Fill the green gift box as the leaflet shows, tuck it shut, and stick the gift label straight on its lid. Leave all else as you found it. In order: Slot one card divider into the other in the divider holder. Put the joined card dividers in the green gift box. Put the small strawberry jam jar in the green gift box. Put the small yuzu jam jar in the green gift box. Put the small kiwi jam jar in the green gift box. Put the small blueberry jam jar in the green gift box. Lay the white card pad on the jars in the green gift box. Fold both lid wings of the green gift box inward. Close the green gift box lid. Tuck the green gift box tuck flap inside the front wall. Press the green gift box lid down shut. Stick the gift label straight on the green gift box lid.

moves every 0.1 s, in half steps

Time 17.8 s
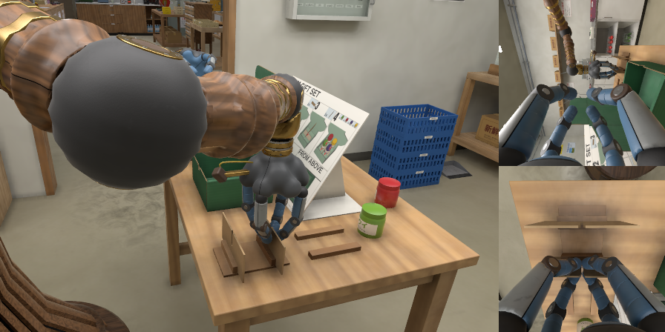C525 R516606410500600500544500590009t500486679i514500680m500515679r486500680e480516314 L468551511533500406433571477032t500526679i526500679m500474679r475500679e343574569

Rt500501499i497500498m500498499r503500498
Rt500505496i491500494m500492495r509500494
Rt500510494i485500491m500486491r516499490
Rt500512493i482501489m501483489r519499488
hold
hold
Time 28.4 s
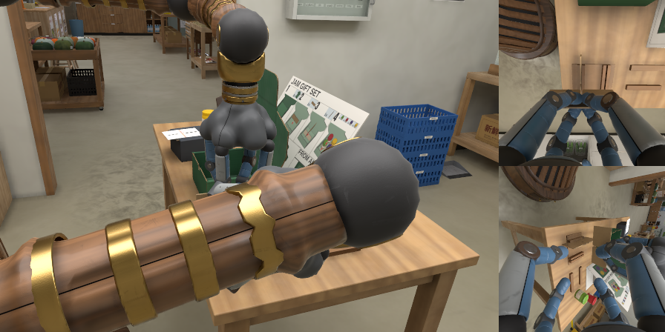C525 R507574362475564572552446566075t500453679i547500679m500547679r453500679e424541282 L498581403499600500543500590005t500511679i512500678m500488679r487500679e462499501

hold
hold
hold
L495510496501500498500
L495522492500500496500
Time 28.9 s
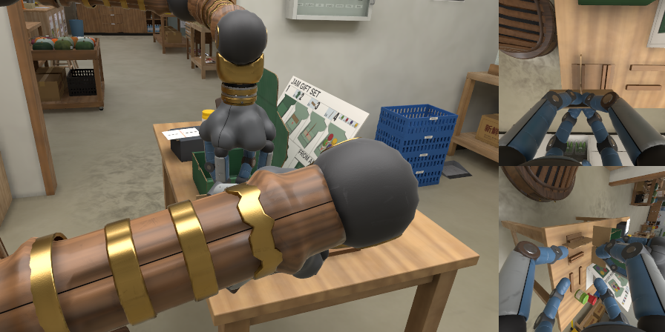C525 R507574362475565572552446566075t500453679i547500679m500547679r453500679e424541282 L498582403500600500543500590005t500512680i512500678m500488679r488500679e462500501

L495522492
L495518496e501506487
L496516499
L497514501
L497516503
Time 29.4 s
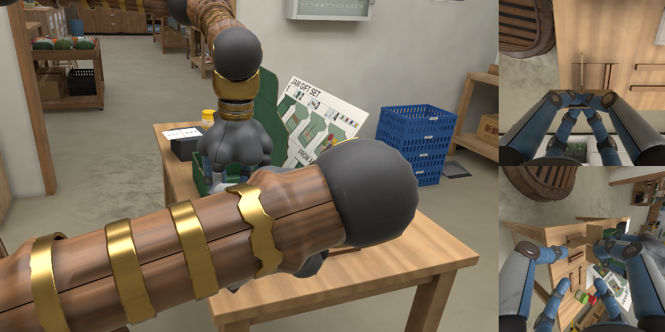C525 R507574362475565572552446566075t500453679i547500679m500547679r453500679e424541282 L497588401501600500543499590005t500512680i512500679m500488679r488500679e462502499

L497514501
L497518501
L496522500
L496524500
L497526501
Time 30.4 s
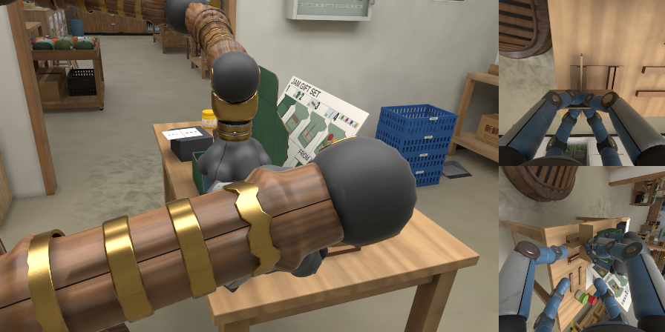C525 R506573362475565572552446566075t500453679i547500679m500547679r453500679e424541282 L497597401502600500543499590004t500511679i512500678m499488679r488500679e461507498

hold
L495516502
L493510502
L495502502
L495496502
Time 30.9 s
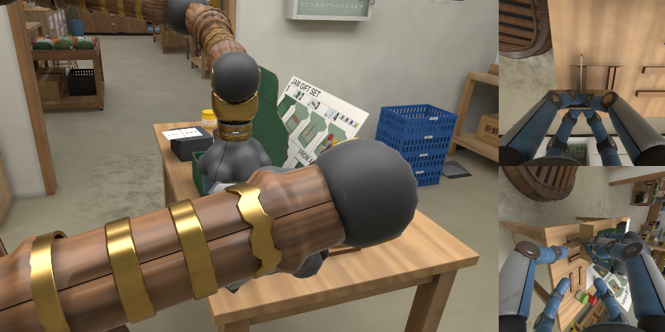C525 R507574362475565572552446566075t500453679i547500679m500547679r453500679e424541282 L497597401502600500543499590004t500511679i511501678m499488679r488499679e461507499

L494492504
L493490508
L491492512
hold
hold
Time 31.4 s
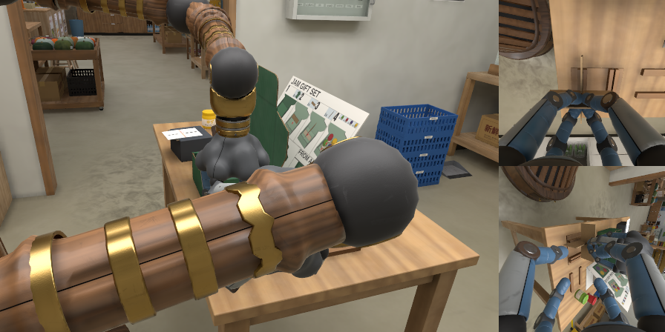C525 R506573362475565572552446566075t500453679i547500679m500547679r453500679e424540282 L496595403502600500543499590004t500511679i512501679m499488679r488499679e461507501

L497498501
hold
hold
hold
L497498503
hold
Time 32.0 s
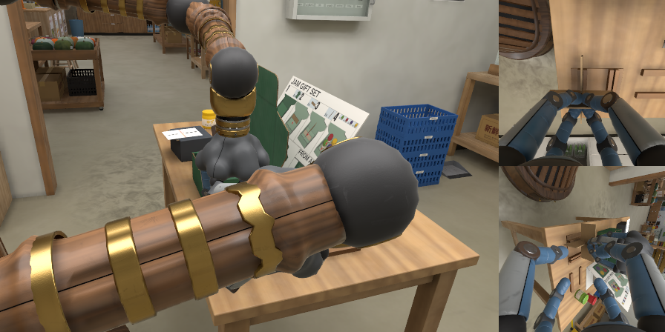C525 R507574362475565572552446566075t500453679i547500679m500547679r453500679e424540282 L496595403501600500543499590004t500511679i512501679m499488679r488499679e461507501

hold
hold
R496510509502500501500t500505500i494500500m500495500r506500500 L499502502
R495524518504500501500t500511500i489500500m500490500r511500500 L499506502
R497544531507500503500t500512500i488500500m500489500r512500500
R495560541511500504500t500512500i487500500m500488500r512500500
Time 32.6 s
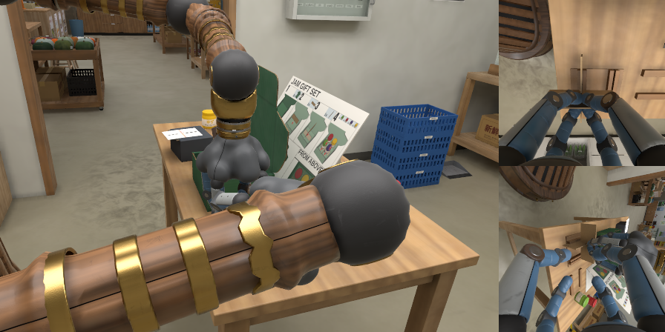C525 R506577364475563574552445565061t500460679i540500679m500541679r460500679e424545285 L497596403501600500543499590004t500511679i512501679m499488679r488499679e461507501

R495572547513500505500t500512500i487500500m500488500r513500500e507552533
R495576552513498505500t500510500i489500500m500488500r512500500e509550533 L497500503
R494570549511498504500t500505500i494500500m500495500r506500500e508548535 Le500496494
R494558545507500503500t500503500i496500499m500495500r504500499e504542534
R490542537504500500500t500503499i495500498m500496498r505500498e501530524 L497498501
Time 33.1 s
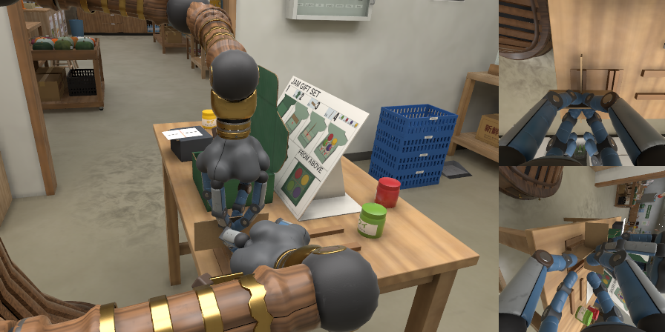C525 R505599379471551581555440558032t500475679i525500679m500527679r475500679e425559294 L497597403501600500543499590004t500511679i511501679m499488679r488499679e461507501

R490530532503500499500t500506497i491500496m500492496r509500496e500522517
R489522530t500501500i499500500m500499500r501500500e501516515 Li487499492m501515491r514502492
R488518532t500498501i502500501r498500501e499514513
R489514530t500497502m500502502
R489512524
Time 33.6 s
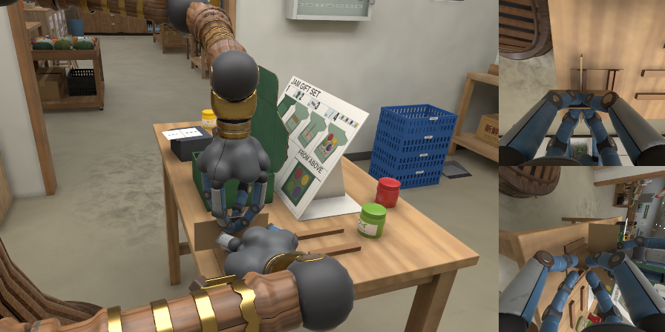C525 R503605387471550581555439557028t500476679i523500678m500524678r478500678e424564298 L497597403501600500543499590004t500511679i511501678m499488679r488499679e461507501

R492506514
hold
hold
Rt500503500i498500501m500498501r502500501
Rt500506500i496500501m500496501r504500501
Ri495500500m500495500r505500500
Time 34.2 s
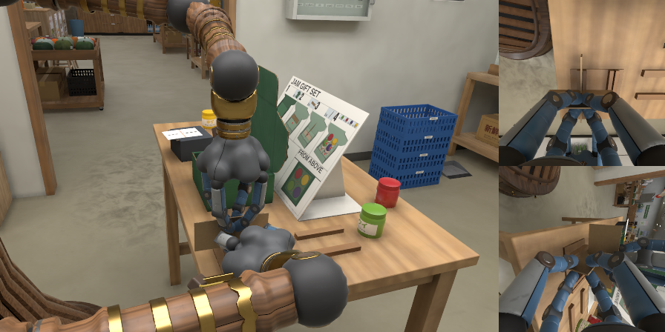C525 R502606389471550581555439557024t500479679i522500679m500523680r478500679e423565299 L497597403501600500543499590004t500511679i511501678m499488679r488499679e461507501

Rt500506499i494500499m500494499r506500499
Rt500506499i494500499m500494499r506500499
Rt500505500i495500500m500495500r505500500
Rt500504500i495500500m500495500r505500500
Rt500499500i495500500m500495500r502500500
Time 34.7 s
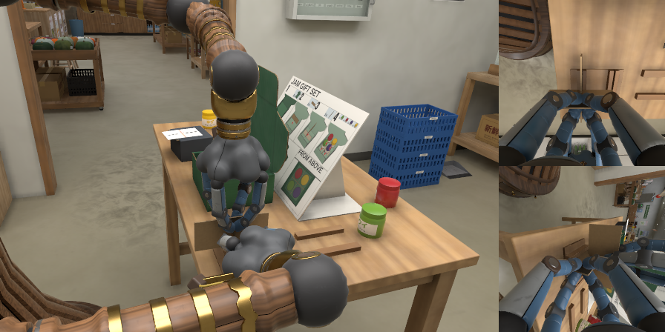C525 R502606389471550581555439557010t500486679i515500679m500516679r485500679e423565299 L497597403501600500543499590004t500511679i511501678m499488679r488499679e461507501

Ri499500500m500494500r500500499
Rt500504498i495500497m500496497r505500497
Rt500508497i490500494m500491494r510500495
Rt500511495i486501491m500487491r515500492
hold
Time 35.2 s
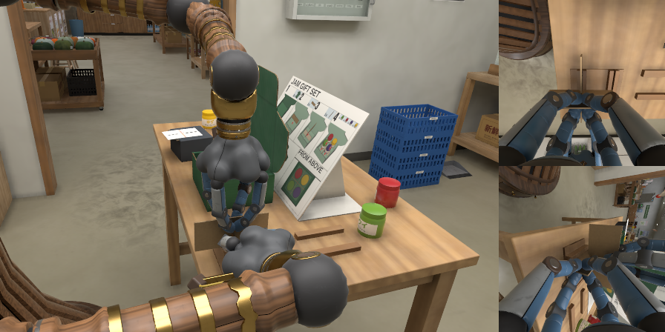C525 R502607389471550581555439557005t500488678i513499679m499513679r487501678e423565299 L497597403501600500543499590004t500511679i511501678m499488679r488499679e461507501

R497498501
Rm501487492r513499493
Ri488501493
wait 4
R497496503
hold
R497498501
Ri488502493m501488493
hold
L497494501
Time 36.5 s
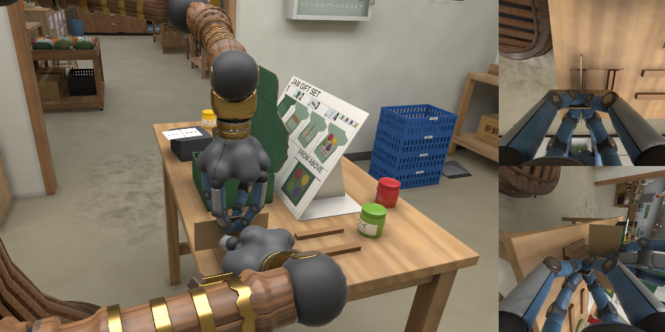C525 R502606389471550581555439557005t500488678i512500678m500512678r488501678e423565299 L497597403501600500543499590004t500511679i511501678m499488679r488499679e461507501

L497484501
L497476501
L497472501
L497472501
L497472501
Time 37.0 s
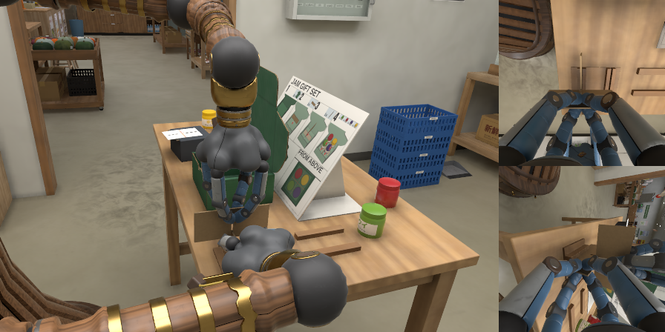C525 R502606389471550581555439557005t500488678i512500678m500512678r488501678e423565299 L497591403502600500543499590004t500511679i511501678m499488679r488499679e462504501

Rt500509495i489502494m501489494r514500492 L497472501
L497474501
L497480501
hold
hold
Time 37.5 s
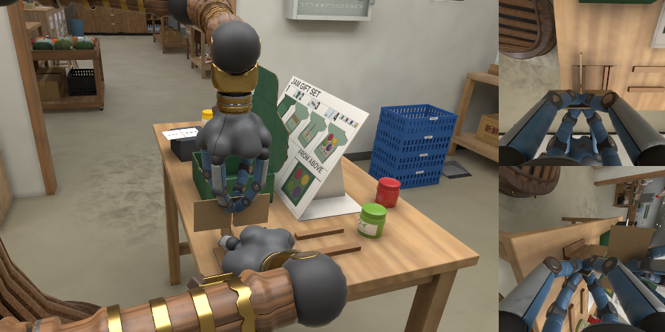C525 R502606389471550581555439557005t500489678i512500678m500513679r488502678e423565299 L497585403501600500543499590004t500511679i511501678m499488679r488499679e462502502

hold
L493502506e501496498
L492504510
L493508508
L496514505
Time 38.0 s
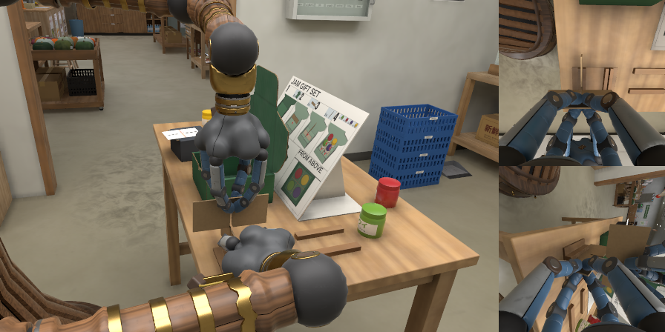C525 R502606389471550581555439557005t500489678i512500678m500513679r488502678e423565299 L496587405501600500543499590004t500511679i511501678m499488679r488499679e462501503

Ri489503494 L497514501
L498514499
L497514501
L497514501
L497518501
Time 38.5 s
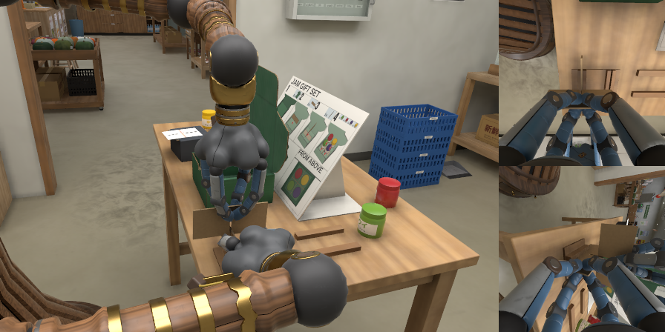C525 R502606389471550581555439557005t500489678i513500678m500513679r488502678e423565299 L496591405501600500543499590004t500511679i511501678m499488679r488499679e461504503

L496520500
L496520500
L497520501
L497520501e500510489
L497518501e500508489
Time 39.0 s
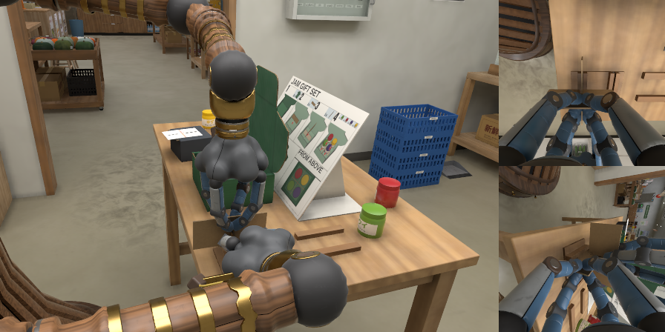C525 R502606389471550581555439557005t500489678i513500678m500513679r488502678e423565299 L496597405501600500543499590004t500511679i511501678m499488679r488499679e461508502

L497510501e500506494
hold
hold
hold
Rt500507496i491503496m501492496r511500494 Lt500492496i490499494m501511494r511501494
Rt500502499i497501499m500497499r504500498 Lt500497499i496500498m500504498r504500498
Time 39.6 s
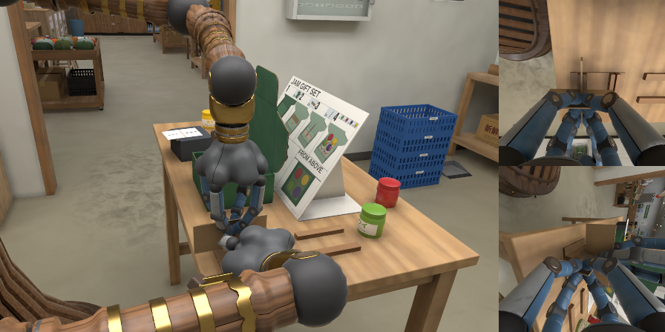C525 R502606389471550581555439557005t500489678i513501679m500513679r488502678e423565299 L496599405502600500543499590004t500512680i512501678m499488679r488499679e461508502

Rt500499500i501500500m500501500r499500500 Lt500501500i501500500m500499500r499500500
Rt500499500r499500500 Lt500501500i501500500m500499500r499500500
Rt500498499i502500499m500502499r498500499 Lt500502499i502500499m500498499r498500499
Rt500498499i503501499m501502499r498500499 Lt500502499i502500499m500498499r498500499
Rt500494500i507501500m501506500r494499500 Lt500506499i506499499m501495499r495501499
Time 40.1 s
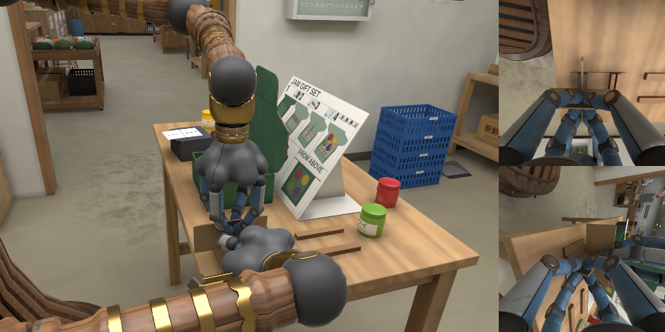C525 R502606389471550581555439557011t500485678i515500678m499516678r485502678e423565299 L496599405501600500543499590010t500515679i514501678m499485679r484499679e461508502

Rt500490500i510500500m501510500r490499500 Lt500511500i511499501m501490500r490501500
Rt500492501i507500501m500508501r492499501 Lt500508500i508499501m501493500r493501500
Rr495499501 Lt500504500
R498496499
R502488490
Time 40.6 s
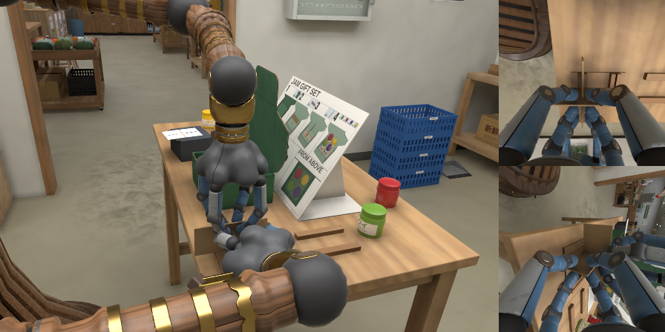C525 R502606389471550581555439557028t500476679i523500679m500524679r476500679e423565299 L496599405501600500543499590026t500523679i523500679m500477679r477500679e461508502

R507478477
R509468465
R511462459e513472483 L497500501
R513460456e515470482 L497510501
R514460458e515474484 L497520501
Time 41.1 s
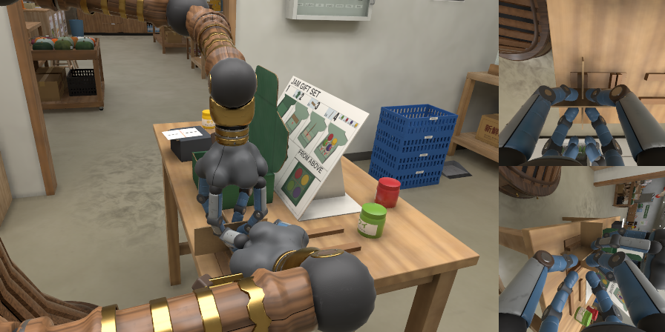C525 R506597378471550581555439557028t500476679i523500679m500524679r476500679e425560295 L496601405501600500543499590026t500523679i523500679m500477679r477500679e461508502

R511466466e515478489 L497526501499500502500
R507474475e512482492 L499522502
R503486486 L499512504
R499494497
L497498501500500500500
R497498501 Lt500497500i498500500m500502500r502500500
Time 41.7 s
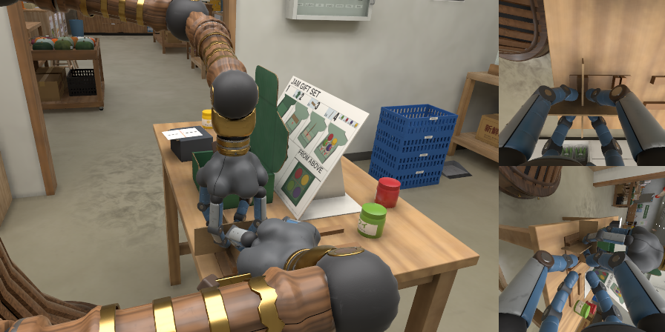C525 R508593373471550581555439557028t500476679i523500679m500524679r476500679e426556292 L496605405500600500543500590026t500523679i523500679m500477679r477500679e461511501

Lt500495500i495500500m500504500r505500500
Lt500495500m500504500
Lt500495500i495500500m500505500r505500500
Lt500495500i495500500m500505500r505500500
Lt500495500i495500500m500505500r505500500
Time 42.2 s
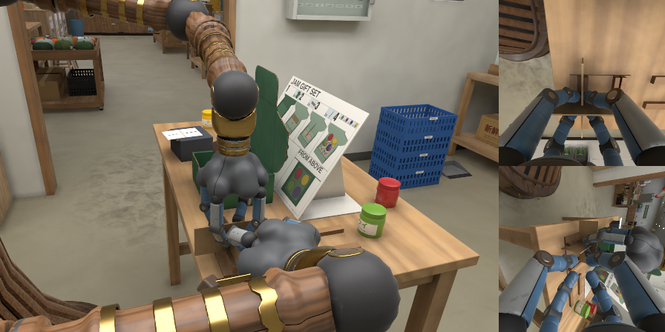C525 R508593373471550581555439557028t500476679i523500679m500524679r476500679e426556292 L496605405500600500543500590016t500517679i518500679m500482679r482500679e461511501

Lt500495500i495500500m500505500r505500500
Lt500499500i494500500m500506500r506500500
Lt500497498i495500497m500504497r504500497
Lt500493496i490500494m500509494r510500494
Lt500489493i486500490m500514490r514500490
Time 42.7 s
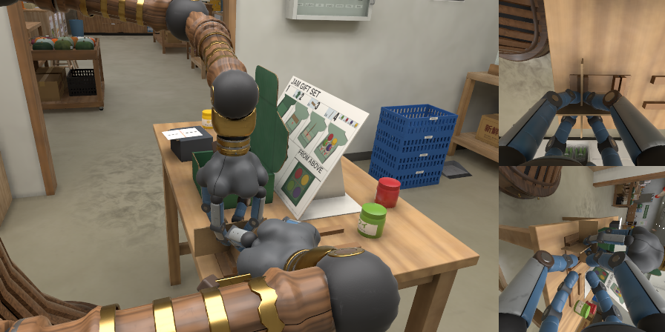C525 R508593373471550581555439557028t500476679i523500679m500524679r476500679e426556292 L496605405500600500543500590009t500514679i514500679m500486679r486500679e461511501

Lt500489494i486500491r515500491
hold
hold
Rt500495500i506500500m500505500r494500500 L497484501r513501492
Rt500489500i511500500m500511500r489500500 L497466501
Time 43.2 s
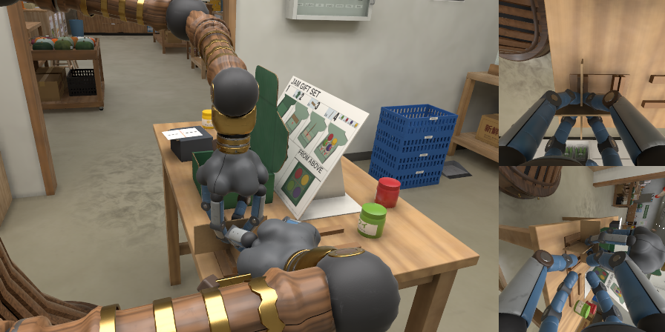C525 R508593373471550581555439557030t500475679i524500679m500525679r475500679e426556292 L496604405500600500543500590007t500513679i513500678m500486678r487500678e461511501

Rt500484500i516500500m500516500r484500500 L497448503
R499498504t500482500i518500500m500518500r482500500 L497436503e504468500
R510496512497496497500t500487500i515500500m500514500r486500500 L495420509e505458504
R526494523490492492500m500509500 L491412518e503450520
R547492539482486485500e579466511 L480430546
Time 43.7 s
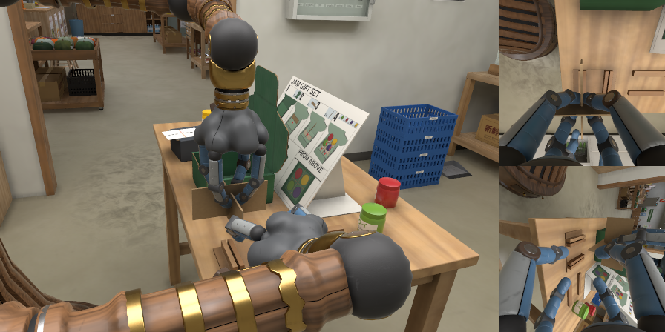C525 R512593376469555577549440563073t500453679i546500679m500546679r454500679e431554293 L495583408501600500543500590007t500513679i513500678m500487678r487500678e461500505

R567488554477482481500t500499500e603448522 L469456576
R578484564474478477500e617438536 L462476593
R580486570473476475500e618438545 L461492596
R581486568471478474500e615432553 L461496596
R582486566472478472500e609434563 L459498596
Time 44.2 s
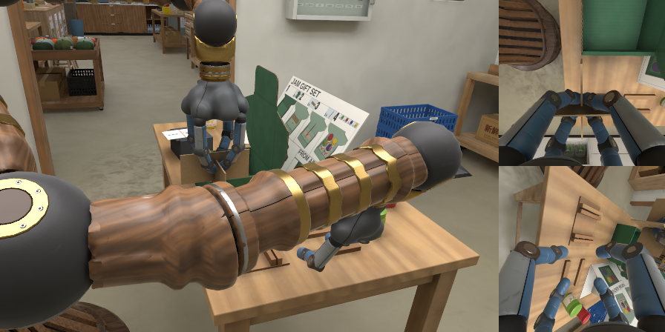C525 R535590393469578554520450584075t500453679i547500679m500547679r453500679e462537303 L485578433501600499543500590007t500513679i513500678m500487678r487500678e456495530

R582486566472478472500e602436574 L461498596i487502492m500513493
R581486568472478472500e598438585 L461498596
R581486568472476472500e588436589 L463500597
R581488568472476472500e583438601 L465502596
R581488568470478471500e574442608 L467502592
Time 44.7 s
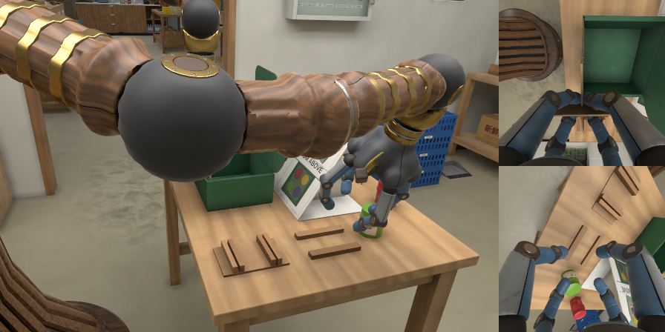C525 R558588411480595525489472595075t500453679i547500679m500547679r453500679e487520327 L475578459501600499543500590007t500513679i513500678m500487678r487500678e443493555

R579488567470478471500e564448612 L470502583
R576488564474478473500e553454613 L476502562e464510548
R570490557475480475500e541462610 L485500539
R553492542480484479500e528472588 L493500519
R533494526486490486500
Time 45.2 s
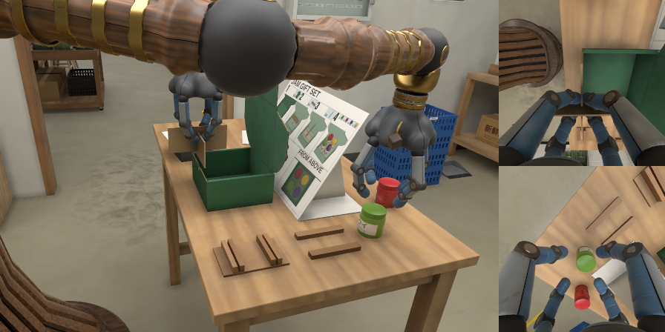C525 R577586426497600502468497595075t500453679i547500679m500547679r453500679e499508354 L471579472500600499543500590007t500513679i513500678m500487678r487500678e433494568

R515496510 L496500499502500501500
L496498499
hold
R498498499501500498500
hold
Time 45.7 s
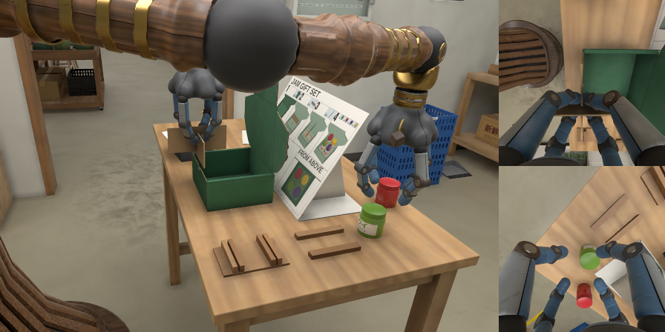C525 R579586426499600500467499594075t500453679i547500679m500547679r453500679e500507357 L471579471500600500543500590007t500513679i513500678m500487678r487500678e433493567

B502500500
B509500499
B518500499
B526500499
B531500498
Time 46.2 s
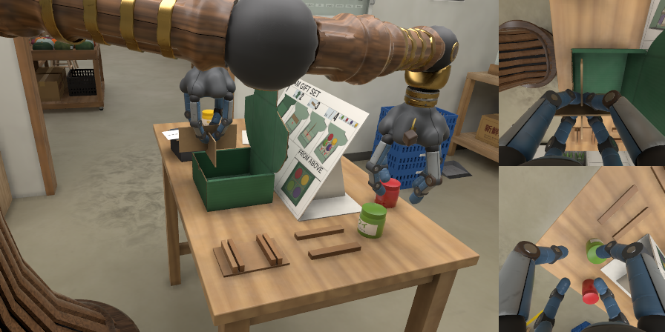C525 R585586428500600501467499594075t500453679i547500679m500547679r453500679e507507360 L477579474500600500543500590007t500513679i513500678m500487678r487500678e440493570

B531500498
B527500498
B519500499
B509500500
hold
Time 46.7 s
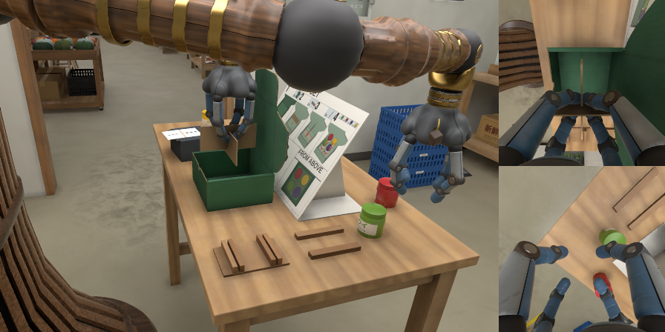C525 R598586431499600500468499595075t500453679i547500679m500547679r453500679e518506362 L490579477500600500544500590007t500513679i513500678m500487678r487500678e453493573

hold
hold
hold
hold
hold
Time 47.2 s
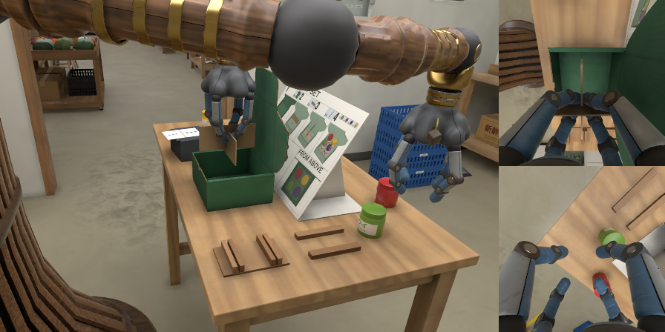C525 R597586431499600500468499595075t500453679i547500679m500547679r453500679e518507363 L490579477500600500544500590007t500513679i513500678m500487678r487500678e452493573

hold
hold
hold
Lt500489493i487502492m499512493
R497498503 L499500502
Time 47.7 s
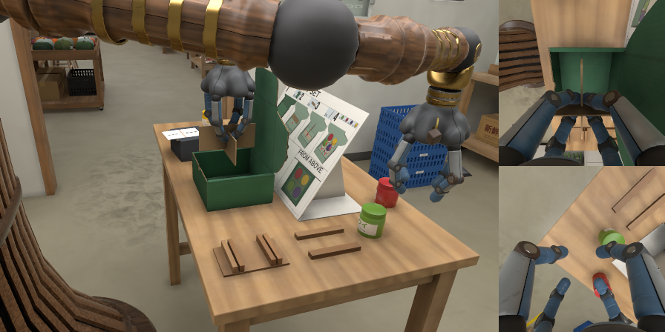C525 R597586431500600500468499595075t500453679i547500679m500547679r453500679e518507363 L489579477500600500544500590006t500512678i513500678m500487678r487500678e452493573

R497500514 L505512504
R497500531 L510526506
R497502557 L509540505
R498504578 L503550503
R498506594e511502599 L499556502e500532494
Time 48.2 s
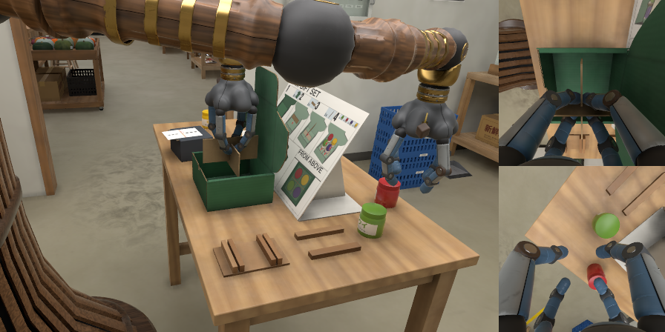C525 R597587446499600500468499595075t500453679i547500679m500547679r453500679e519508373 L492590478499600500544500590006t500513678i513500678m500487678r487500678e453499573

R498506600e505500605 L499558502e500532494
R498504595499500497500e500502607 L497554501e500534496
R495506586e495504603 L496552500e499534497
R496504565 L498540499e499526497
R496502544 L498526499e499520497
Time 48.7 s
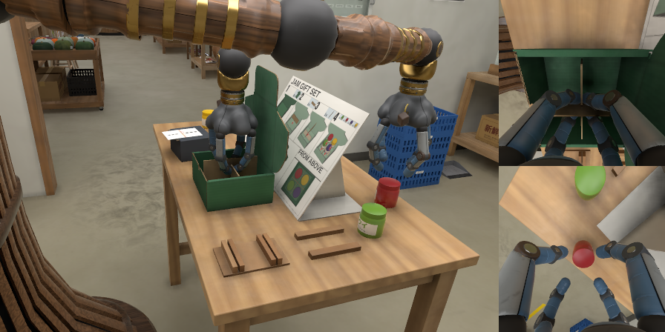C525 R597589468499600500468500595075t500453679i547500679m500547679r453500679e519507398 L492603478500600500544500590006t500513678i513500678m500487678r487500678e453507571

R497498520 L496518499e499516497
R496498505 L496514499e497512501
Le501504498
L498502499t500492495i490502494m499510494r511500494
Lt500497498i496501498m500504498r504500498
Lt500501500i501500500m500499500r499500500
Lt500501500i501500500m500499500r499500500
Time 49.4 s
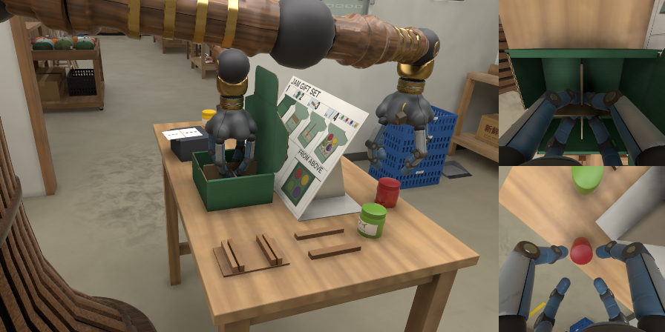C525 R597590470500600500468500595075t500453679i547500679m500547679r453500679e519507400 L492606478500600500544500590008t500513678i514500678m500486678r486500678e453509571

Lt500502500i502500500m500498500r498500500
Lt500502500i502500500m500498500r498500500
Lt500506500i506500500m500494500r494500500
Lt500509500i509500500m500491500r490500500
Lt500507500i507500500m500493500r493500500
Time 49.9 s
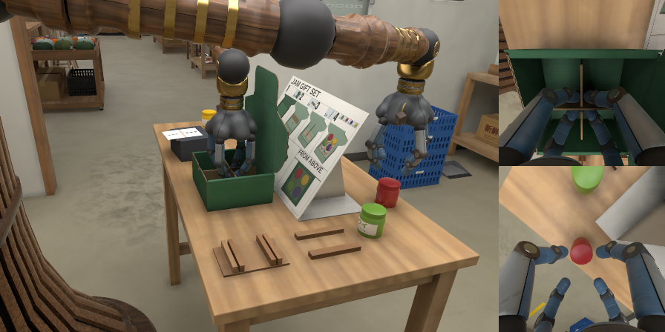C525 R597590470500600500468500595075t500453679i547500679m500547679r453500679e519507400 L492606478500600500544500590020t500520678i519500678m500481678r481500678e453509571

Lm500496501
Li502500501
hold
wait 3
L501498498
R497498497
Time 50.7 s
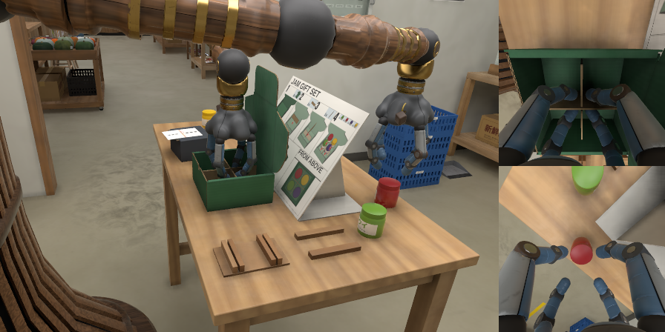C525 R597589470500600500468500595075t500453679i547500679m500547679r453500679e519507400 L492606478500600500544500590028t500524678i524500679m500476679r477500678e453509571

L499500497
hold
hold
R496514500 L497482501
R496530500 L497464501
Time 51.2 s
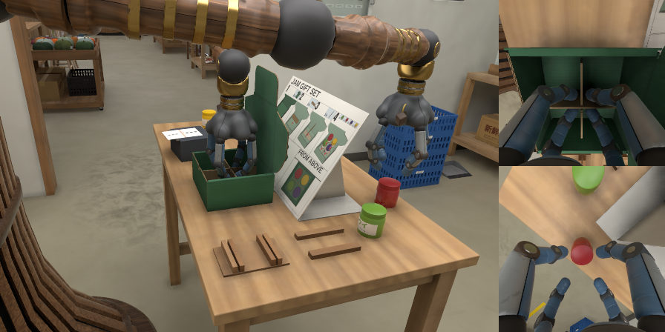C525 R597591470500600500468500595075t500453679i547500679m500547679r453500679e519508401 L492605478500600500544500590028t500524678i524500679m500476679r477500678e453508571

R496540499 L498450499
R496542499 L498440499
R494540498 L494422504e495458513
R496530499t500503500i498500500m500497500r502500500 L488412515500496500500t500503501i503500500m500497500r496500501e488444519
R496514499t500505500i495500500m500494500r504500500 L469430542500488500500t500509501i509500500m500491500r491500501
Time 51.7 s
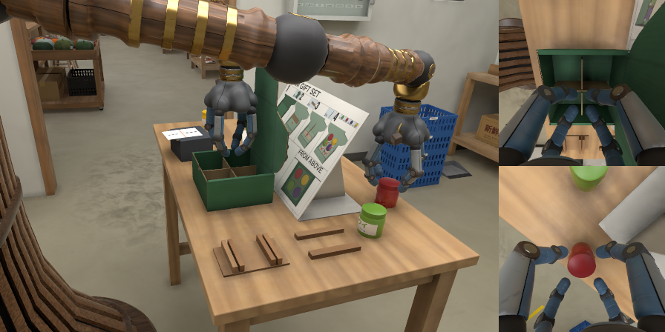C525 R597601470500600500468500595075t500453679i547500679m500547679r453500679e517514403 L491589479501600500543500590028t500524678i524500679m500476679r476500678e451497574

Rt500505500r504500500 L449460570499482502500t500514500i514500500m500486500r486500500
Rt500505500i495500500m500494500r504500500 L438484588499478502500t500517500i517500500m500482500r483500500
Rt500505500i495500500m500495500r504500500 L439494592500474500500t500515500i516500500m500483500r484500500e411494571
Ri495500500r504500500 L446502595500472500500t500510500e403492568
Rt500501500i498500500m500497499r501500500 L457506599501468503500r494500500e401494563
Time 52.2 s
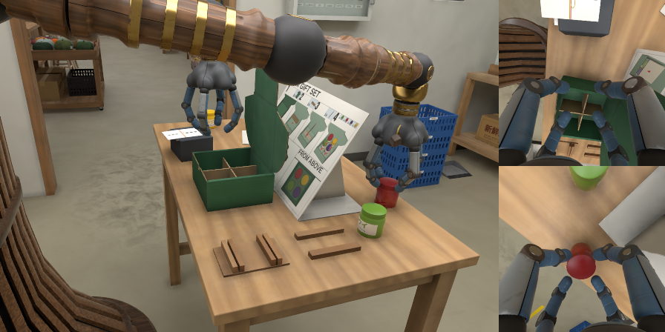C525 R597603470500600500468500595059t500461679i540500679m500539679r459500679e517514404 L477581500501600500524500597069t500544679i543500679m500456679r457500679e427493594

Rt500504498i494500498m500493497r506500498 L471508604501464503500e403496553
Rt500509497i489500496m500488495r511500496 L481510606501462503500
Rt500509497i488500496m500488496r512500496 L487512606502460501500
L489514605502460501500
Rt500506498i493500497m500492498r506500498 L488512605502460501500e418500524
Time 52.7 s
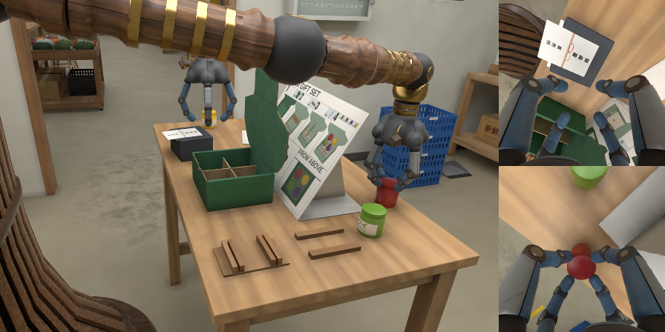C525 R597603470500600500468500595050t500464678i535500678m500533677r465500677e517514404 L471584533500600500484500599075t500547679i547500679m500453679r453500679e399494606

Rt500504498i496500498m500495498r503500499 L488512605502460501500e422498519
Rt500503499i498500499m500497499r501500500 L489510605502460501500e425500516
Rt500502500i500499500m500499500r499500501 L489510605503462499500e432506510
Rt500501500m501500500 L489508605503462499500e440506507
Ri501500500r498500500 L489504605500462500500e445502504
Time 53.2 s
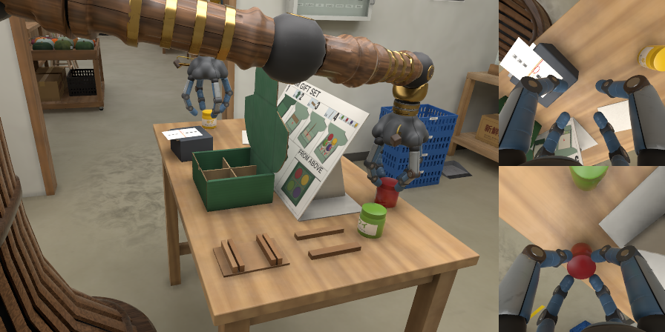C525 R597602470500600500468500595051t500463679i536500678m500534678r464500678e517514404 L468587560500600500451500587075t500547679i547500679m500452679r453500679e377494610

Rt500501499m500501500 L489504605500464500500e454504502
Ri502500500r498500500 L490502603503464499500e466502500
L490502603503462499500e470506499
Rt500502499i498500499m500498499r502500499 L492500604503462499500e477502500
Rt500505498i493500498m500494498r506500498 L491502602502466501500
